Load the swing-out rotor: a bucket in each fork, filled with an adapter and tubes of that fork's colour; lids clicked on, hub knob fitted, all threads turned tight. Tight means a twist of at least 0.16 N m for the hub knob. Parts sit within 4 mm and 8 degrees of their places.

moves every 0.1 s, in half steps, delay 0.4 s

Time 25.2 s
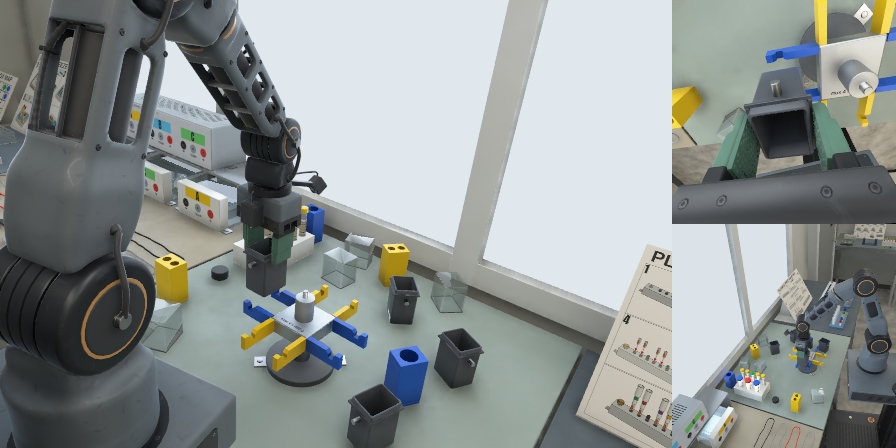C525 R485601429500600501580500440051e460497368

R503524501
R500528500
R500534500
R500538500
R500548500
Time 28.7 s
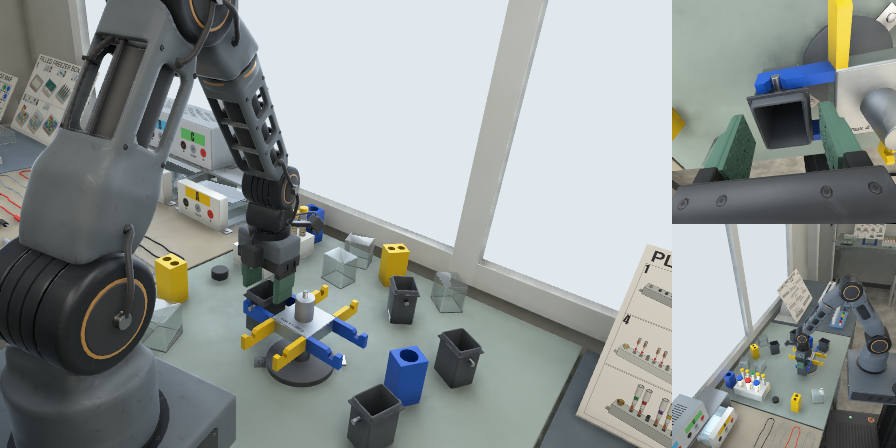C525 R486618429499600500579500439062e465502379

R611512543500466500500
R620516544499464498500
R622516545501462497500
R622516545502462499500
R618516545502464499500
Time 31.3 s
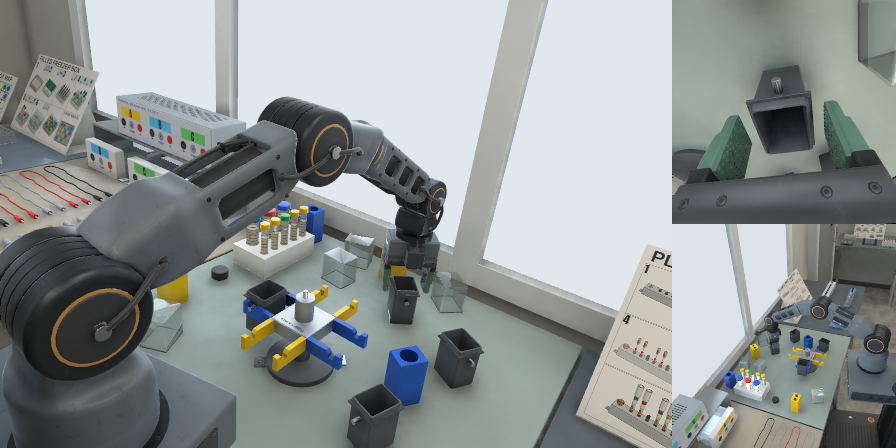C525 R550631456500600500600500504070e500544398

R500500500500500500479
hold
hold
hold
hold
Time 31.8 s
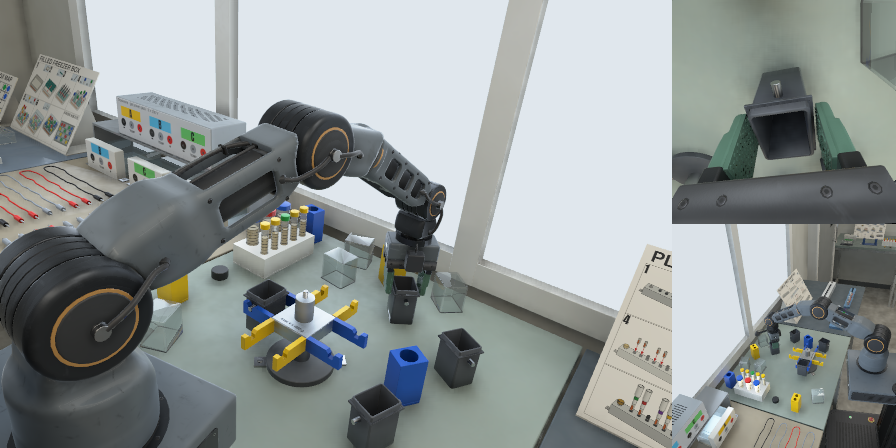C525 R550631456500600500600500504052e500544398

R499486498
R497470497500498500500
R485450489500488500500
R467436477500476500500
R444424464500460500500
R430418455500448500500
R421420448500442500500
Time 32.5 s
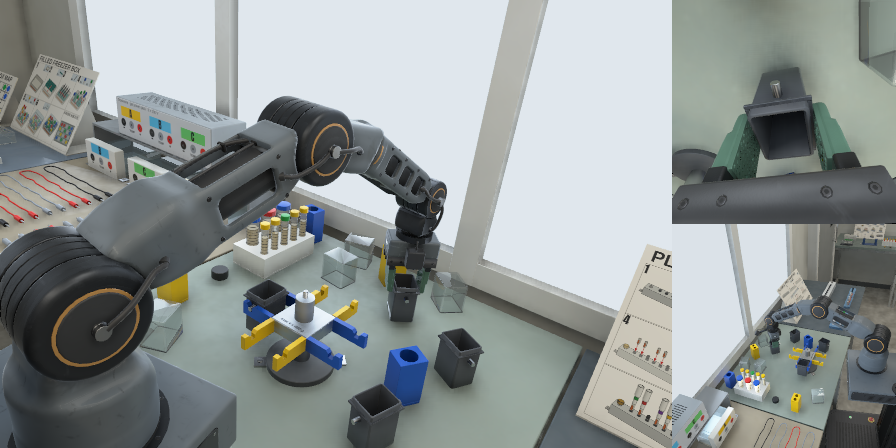C525 R550627455500600500600500506051e498539397

R417426445500440500500
R421448448498444501500
R427468454498448501500
R439486462499456503500
R453496469499466503500
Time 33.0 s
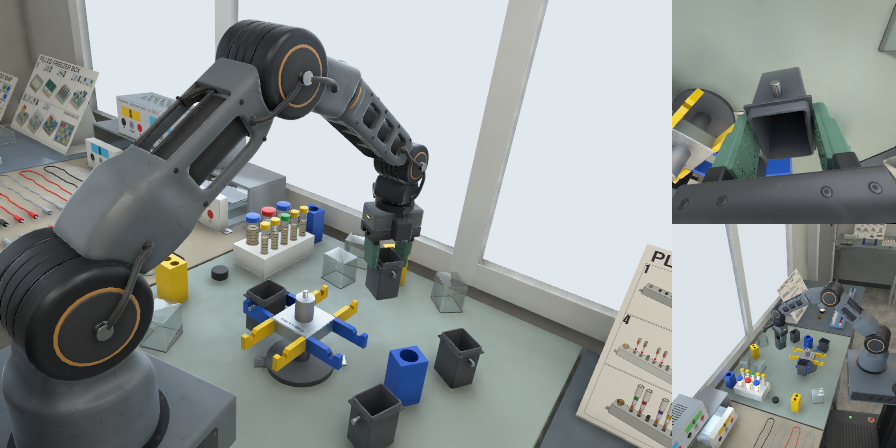C525 R533608444500600501589499546051e484514385

R470500480500476500500
R482500488500486500500
R491498495500494500500
R497498499
hold
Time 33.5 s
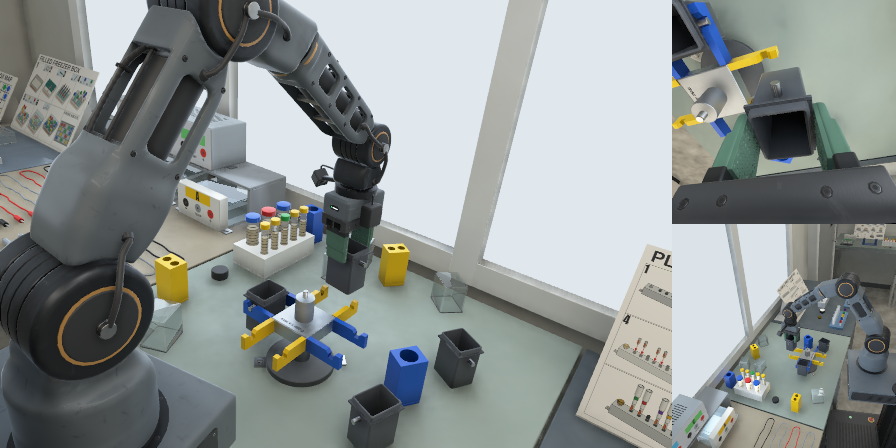C525 R517602434500600500564500577051e475504377

hold
R500508500
R500518500
R500526500498500501500
R500528500
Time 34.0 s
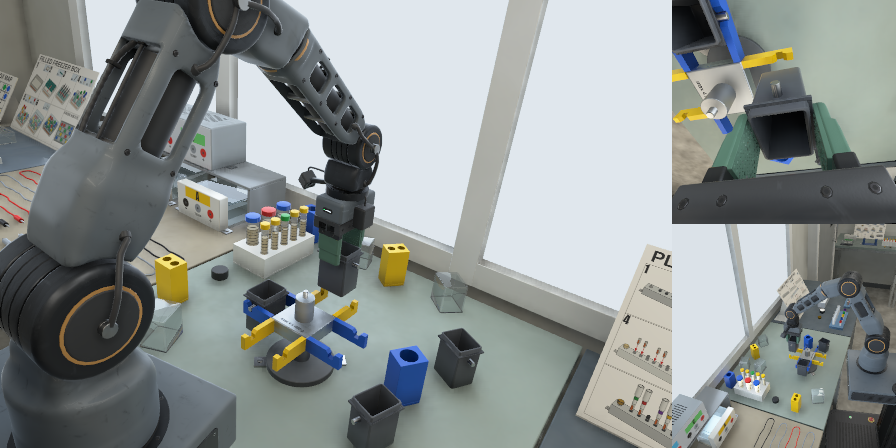C525 R516602433500600500561500579051e474503376

R500532500
R500538500
R500550500
R500556500
R500548500
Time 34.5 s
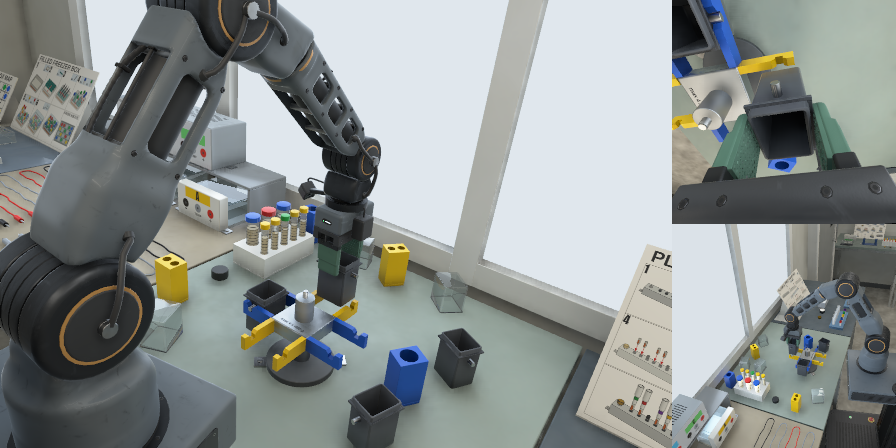C525 R516609433500600500561500579051e476506379

R500536500
R500524500
R500518500
R500510500
hold
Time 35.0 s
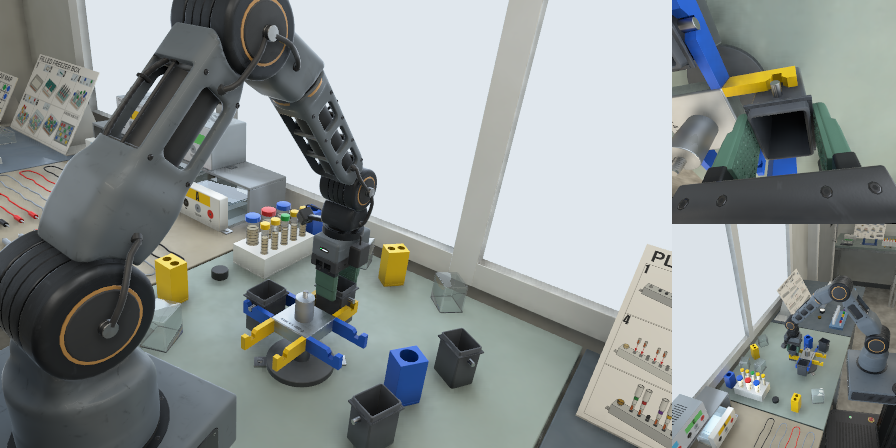C525 R516621433500600500561500579051e480511384

hold
R500500500
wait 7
R500500500500500500511
hold
hold
hold
hold
hold
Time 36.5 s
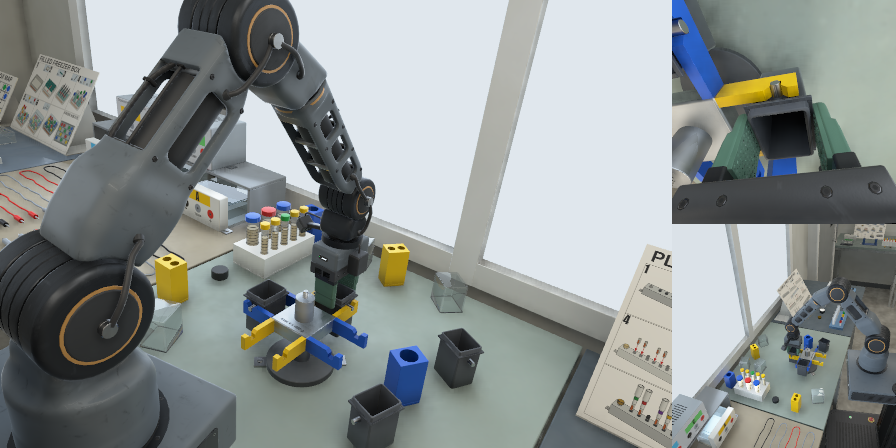C525 R516623433500600500561500579051e481512385

R500496500
R500486500
R502474499
R507458497502502499500
R519452492502506499508
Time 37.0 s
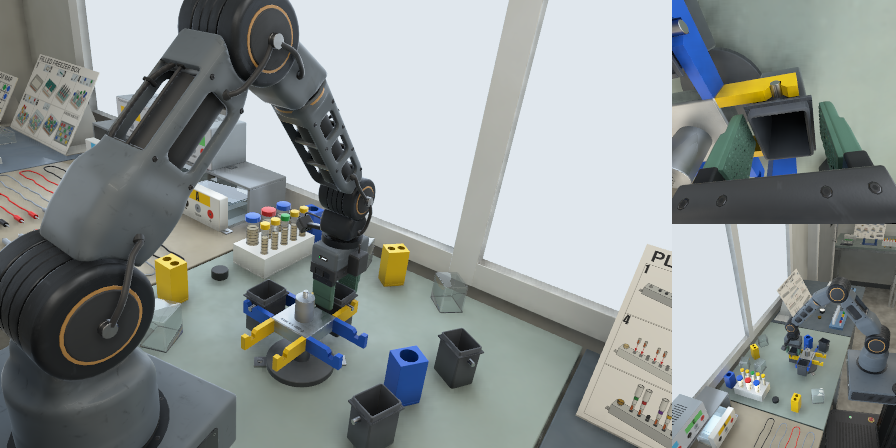C525 R516623433500600500561500579062e481512385

R543468483500512500500
R569490474498518501500
R596506465500526500500
R613512458500530500500
R622516455500532500500
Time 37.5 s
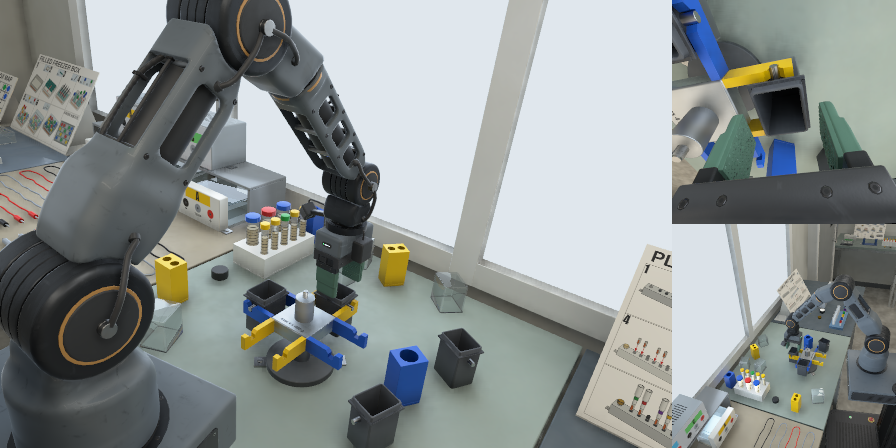C525 R519614432500600501563499578062e480508381

R622518455500532500500
R613518458499532498500
R602516463499528498500
R583514471499522498500
R564512476500518500500
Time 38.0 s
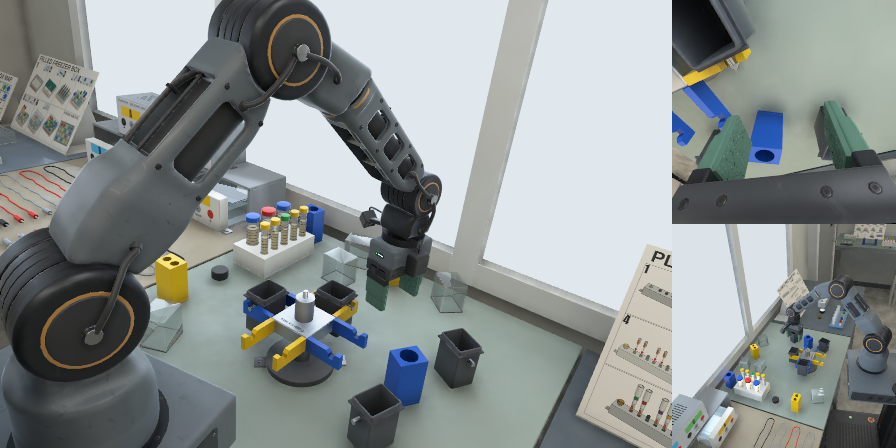C525 R549617421499600500582500557070e495517378

R542506485500512500500
R525504492
R509502496499502498500
hold
hold
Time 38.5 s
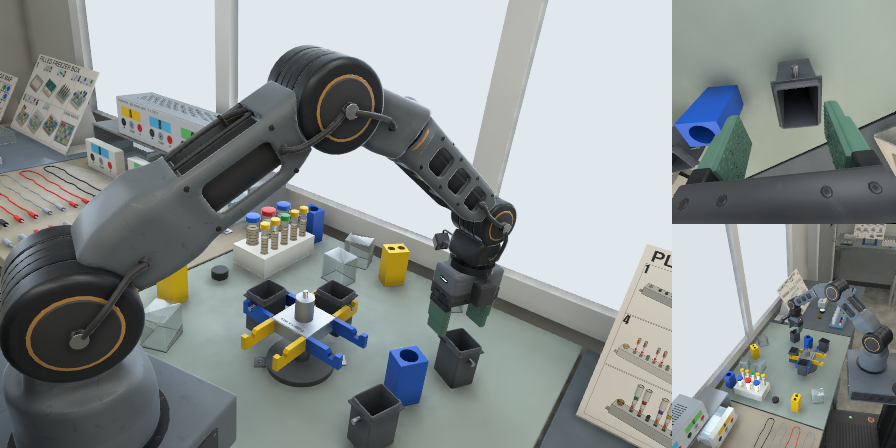C525 R568620413499600500591501541070e506527376

R500500500
hold
R500506504
R497516510
R496530510
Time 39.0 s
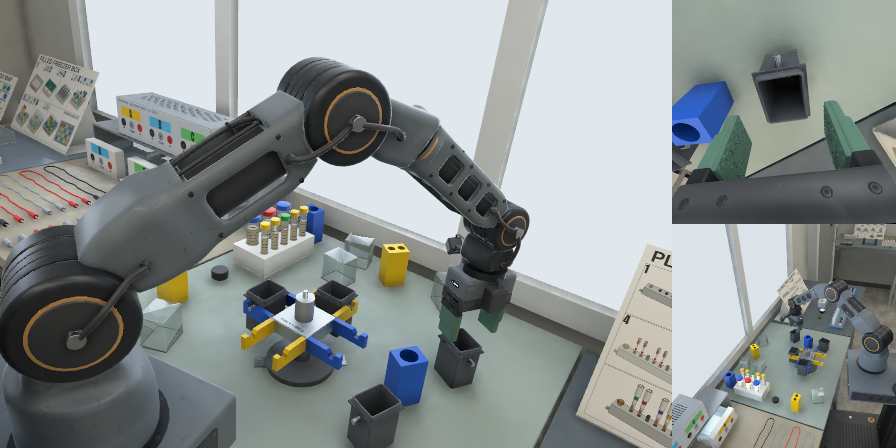C525 R571621413500600500592500539070e507528376

R497542508500500500486
R498542505
R499530503
R501516502
hold
R500502500
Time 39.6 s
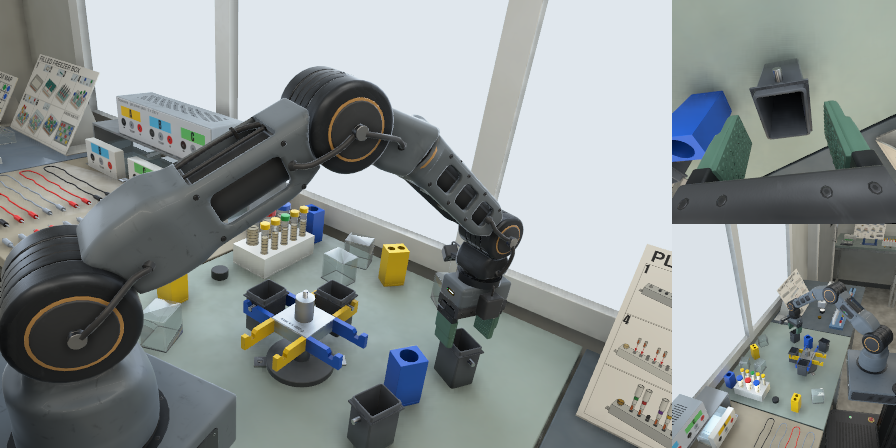C525 R570628415500600500592500539070e509532378

R500500500500500500485
hold
hold
hold
hold
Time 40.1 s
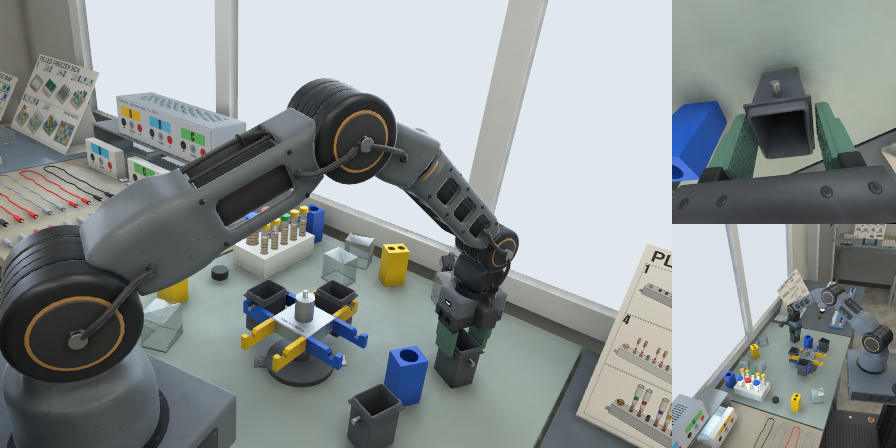C525 R570631415500600500592500539052e509533378

hold
R500486500
R497470499500502500500
R485446495500510500500
R469424493500518500500
R450406488500530500500
R433402484500540500500
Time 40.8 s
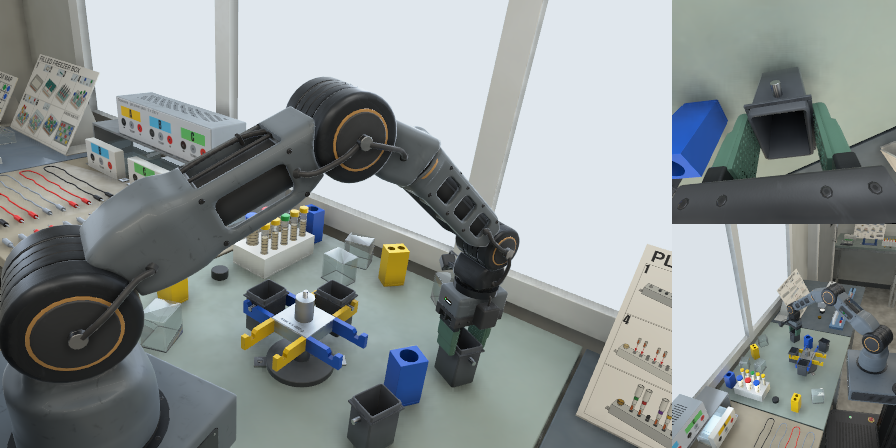C525 R570628415500600500592500539051e509532378

R411418478500554500500
R394440474500564500500
R387466472501566502500
R392484473501566502500
R403496475499560503500
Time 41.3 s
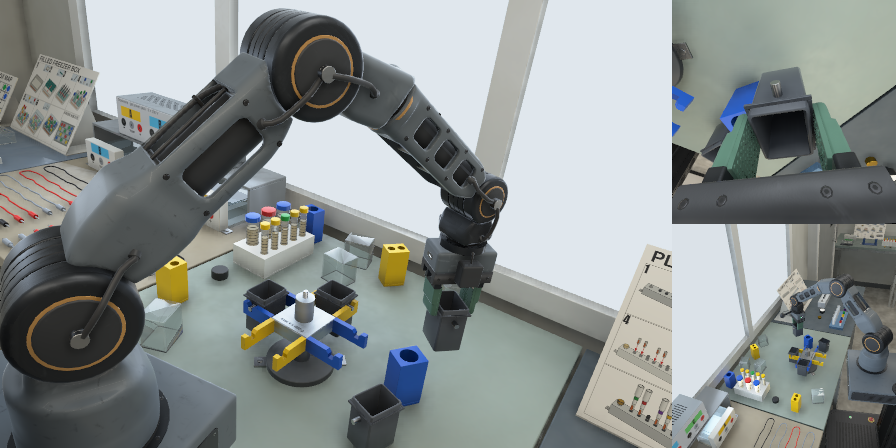C525 R555606411501600500600499509051e494512371

R416498478499552503500
R433500484501542502500
R448500489500532500500
R465500493498520501500
R478500494498512501500
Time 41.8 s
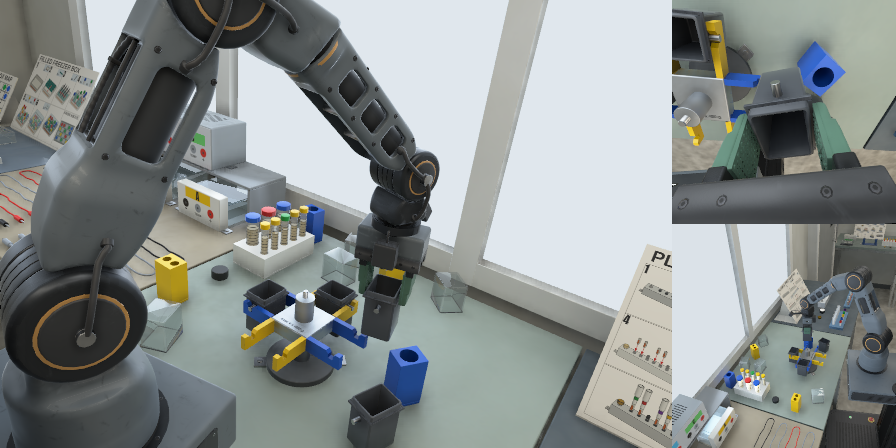C525 R529601405500600500589500455051e475499363

R492500497500506500500
R497500499
hold
hold
R501508502501500502500
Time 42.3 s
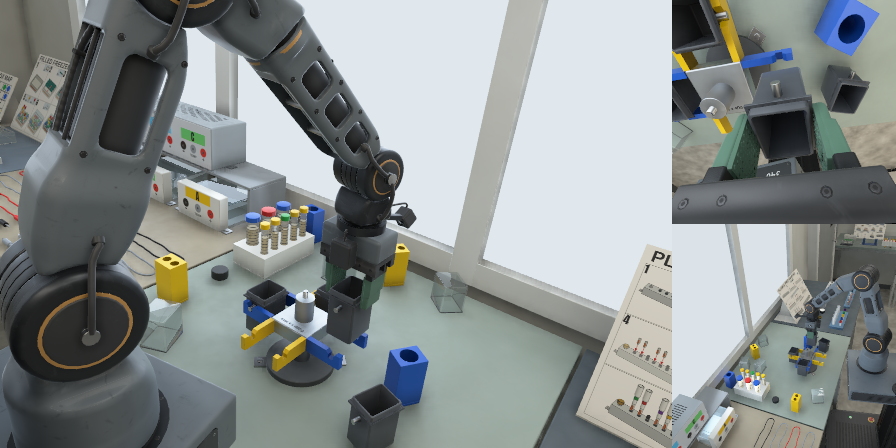C525 R520602403500600500580500439051e470497361

R503516501
R503524501
R500528500
R500534500
R500538500
R500548500
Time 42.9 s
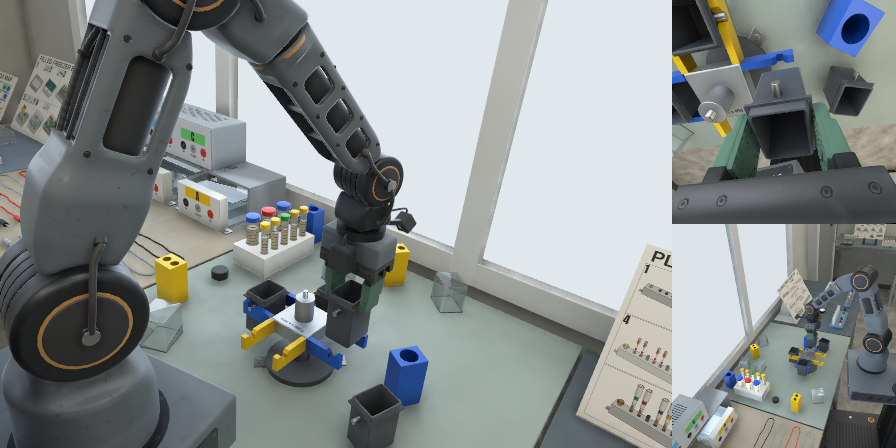C525 R521605403499600501579501439051e472498362

R500554500
R500548500
R500536500
R499526498500502500500
R499518498
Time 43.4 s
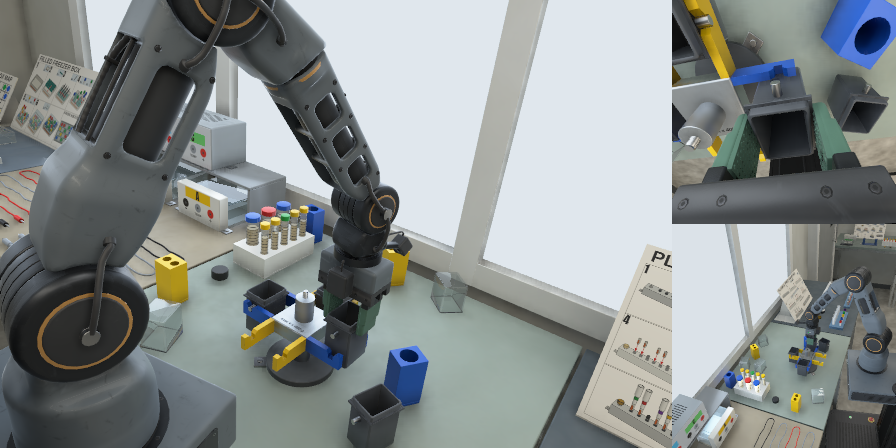C525 R521617403499600500579501439051e479502367

R500508500
R500502500
hold
hold
R500502500500500500511
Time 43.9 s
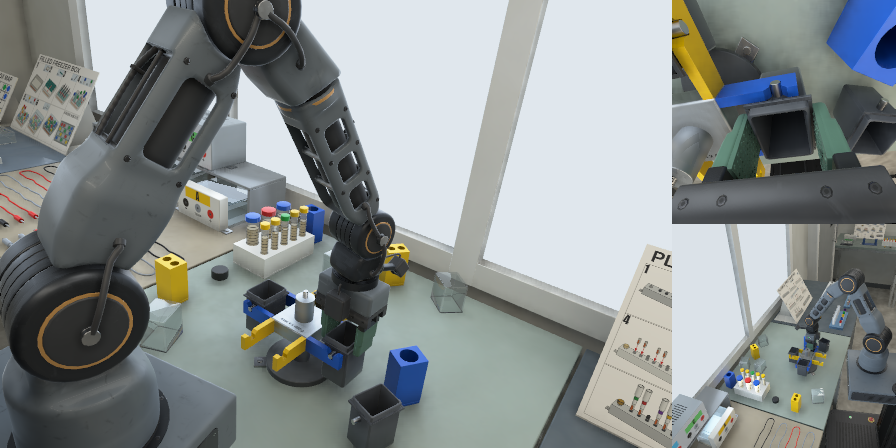C525 R521623403499600500579501439051e482504370

hold
hold
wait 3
R500492500
R500480500
R501464497
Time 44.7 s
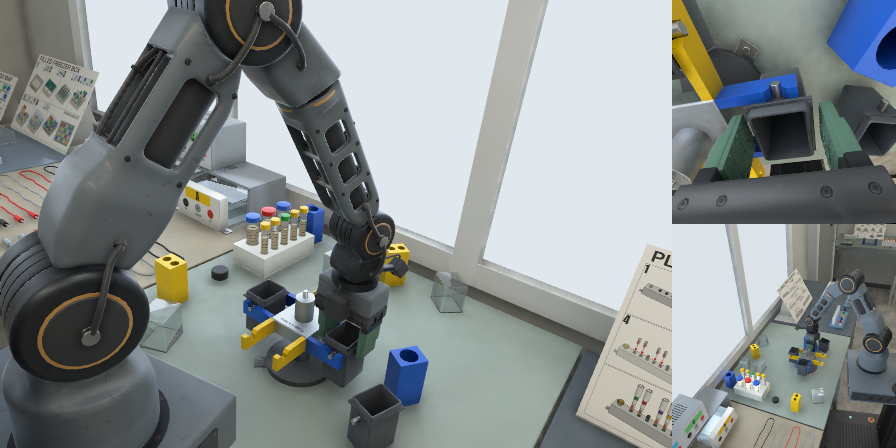C525 R521624403499600500579501439062e483505370

R503452492499502498500
R508458473499508498508
R517478448500516500500
R528498426500524500500
R532508414500528500500
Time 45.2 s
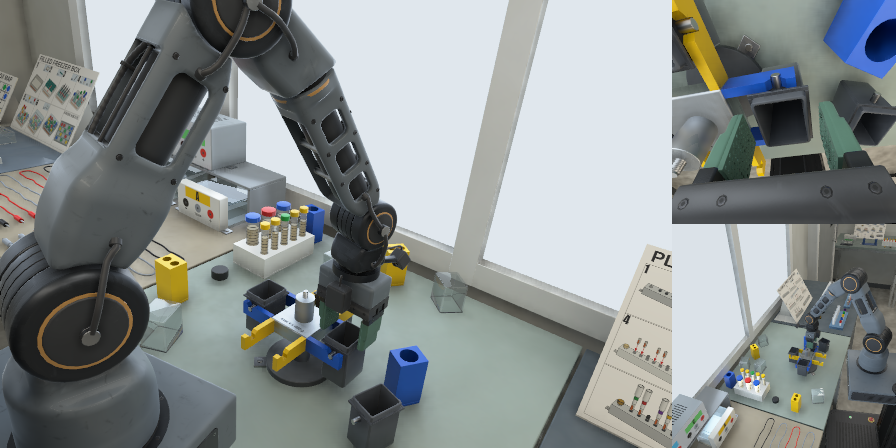C525 R521615402500600500578500438062e479502367

R528518415500528500500
R523526430500522500500
R517528452500516500500
R510522472498510501500
R505512485
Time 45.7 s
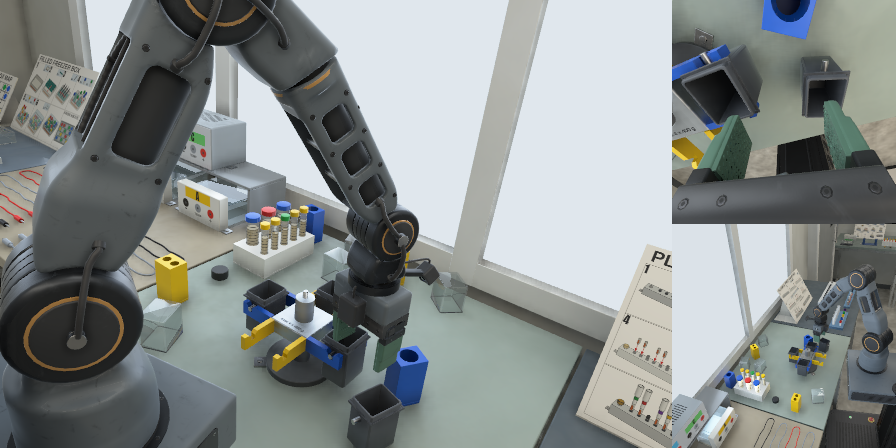C525 R528616383500600501564501423070e479500358

R502506495499502498500
hold
hold
hold
R505510502
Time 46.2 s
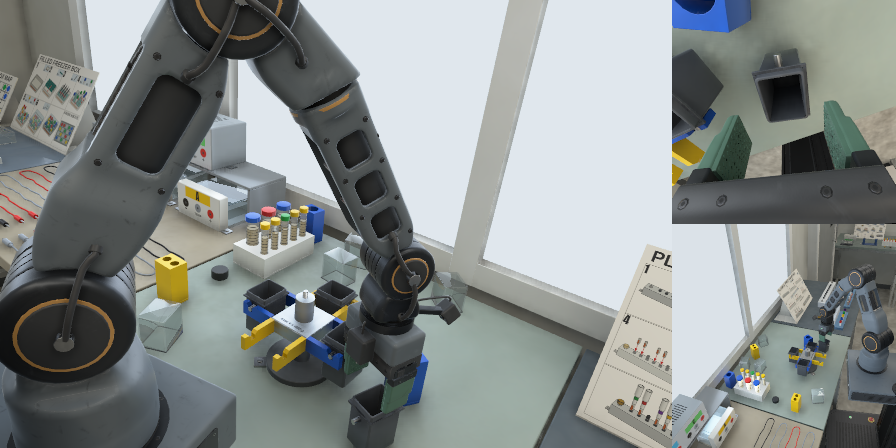C525 R530621376500600500557500418070e484501357

R509524505
R509536507
R507542506500500500486
R503536503
R500526500
R500512500
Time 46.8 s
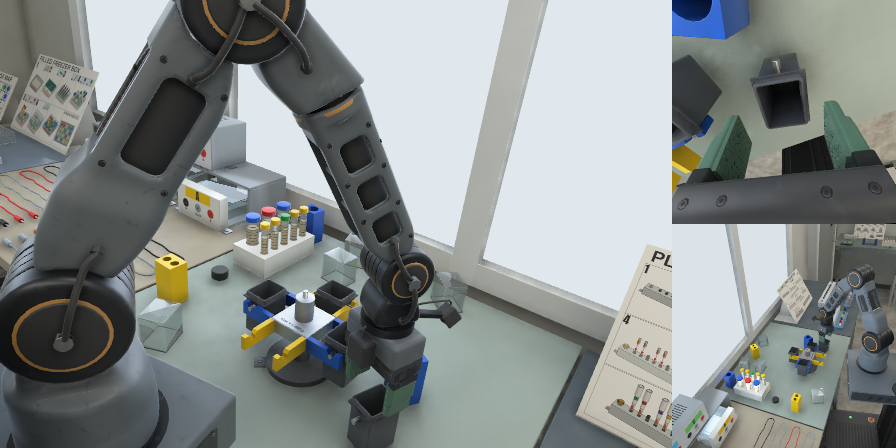C525 R532625377500600500557500418070e488504359

hold
hold
R500500500500500500485
hold
hold
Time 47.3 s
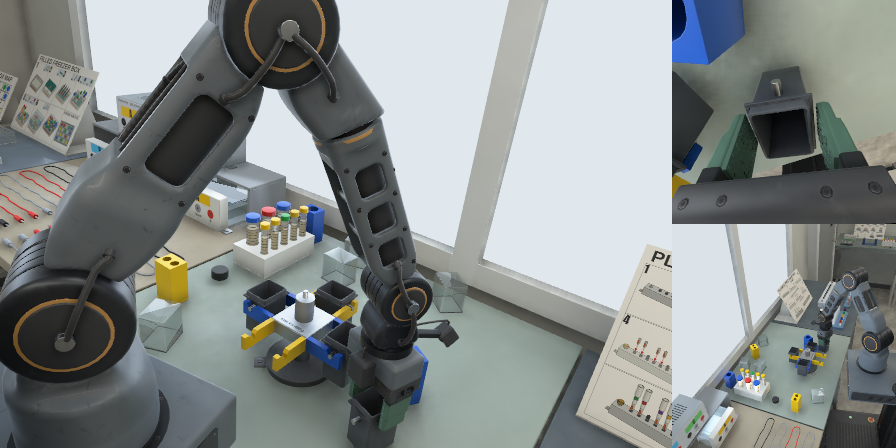C525 R532631377501600500557500418056e492507360

hold
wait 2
R500486500
R496466502500502500500
R485438506500512500500
R471416514500526500500
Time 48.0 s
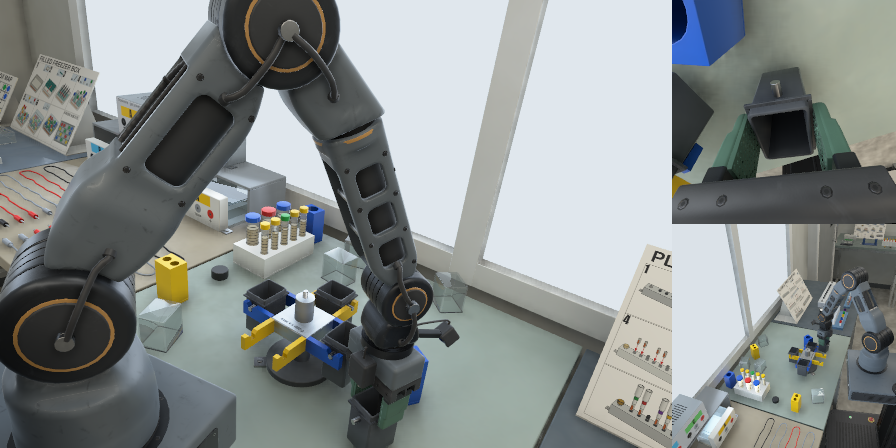C525 R532631377501600500557500418051e492507360

R455396523500538500500
R443390530500548500500
R430404535501560502500
R419428540501570502500
R414464544501576502500
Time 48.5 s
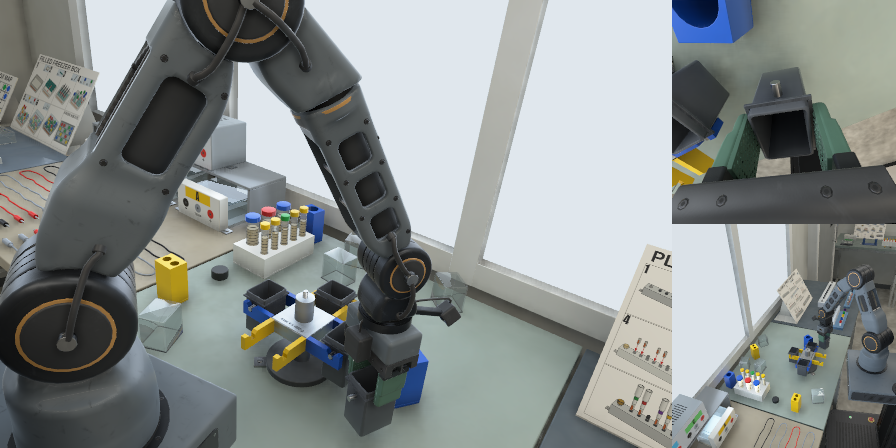C525 R528616379501600500547500411051e477498356

R412492544501576502500
R418510542501572502500
R428514536501564502500
R440514529500552500500
R453512523500542500500
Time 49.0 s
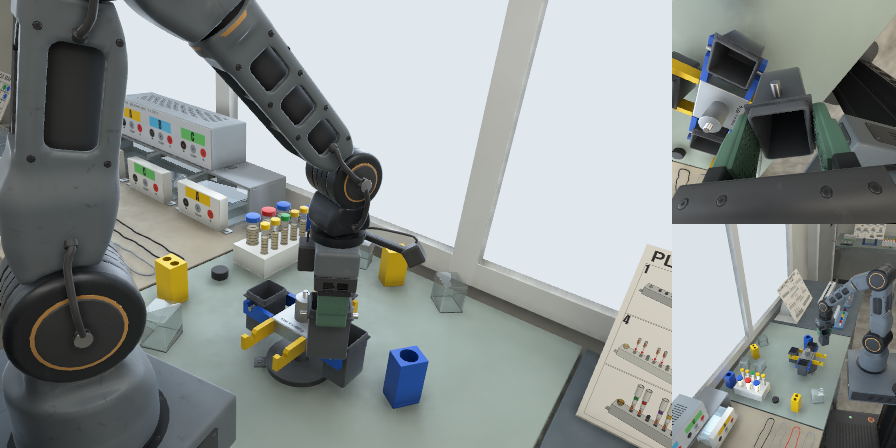C525 R508598389501600500489501401051e456493349

R468510517501528502500
R481506512501516502500
R491502506500508500500
hold
hold
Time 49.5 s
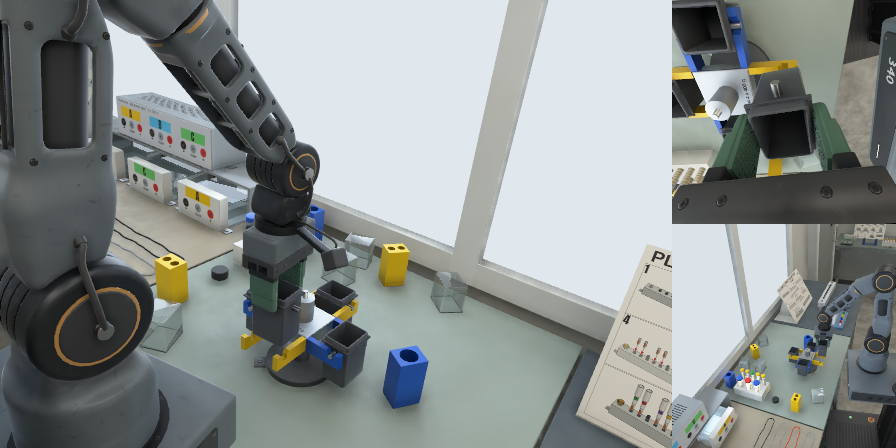C525 R492601397501600500444501417051e453492349

hold
R501508497
R501516497
R502524499500502500500
R500528500
R500534500
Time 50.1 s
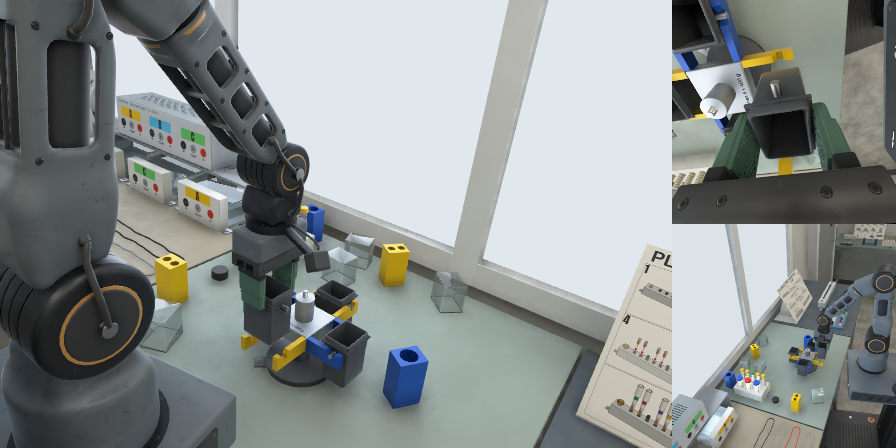C525 R490602399500600500439501420051e454492349

R500540500
R500548500
R500552500
R500546500
R500536500
